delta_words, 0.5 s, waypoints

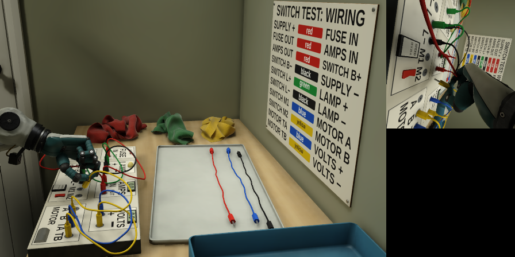R -235 409 859, 63 59 -51, 63 1 78, 0, tips 18 37 106, 19 51 108, 7 45 63, -10 43 56, -22 42 51. Base. Camera 503, 0 31 95, 100 0 0

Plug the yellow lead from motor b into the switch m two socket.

R right 0t502512493i503489493m500499500r500500500l501499501 B500500500
